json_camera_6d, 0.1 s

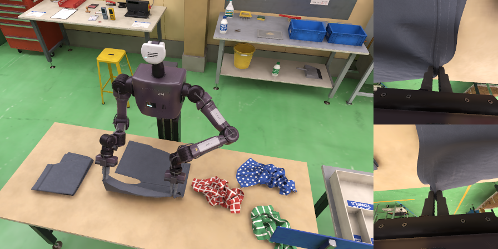R -453 291 1409, -12 97 20, 98 14 -13, 5. L -76 382 1430, -11 95 28, 98 15 -13, 10. Base. Camera 2217, 1 -70 -72
{"right": {"position": [-0.453, 0.291, 1.409], "rotation": [0.150, -0.178, 0.972, 0.982, 0.143, -0.126], "gripper": 0.005}, "left": {"position": [-0.076, 0.382, 1.430], "rotation": [0.164, -0.261, 0.951, 0.980, 0.150, -0.128], "gripper": 0.010}, "base": [0.000, 0.000, 0.000]}

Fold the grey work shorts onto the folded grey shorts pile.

{"right": {"position": [-0.454, 0.292, 1.408], "rotation": [0.150, -0.180, 0.972, 0.982, 0.144, -0.125], "gripper": 0.007}, "left": {"position": [-0.077, 0.383, 1.430], "rotation": [0.164, -0.260, 0.952, 0.980, 0.149, -0.129], "gripper": 0.005}, "base": [-0.006, 0.000, 0.000]}
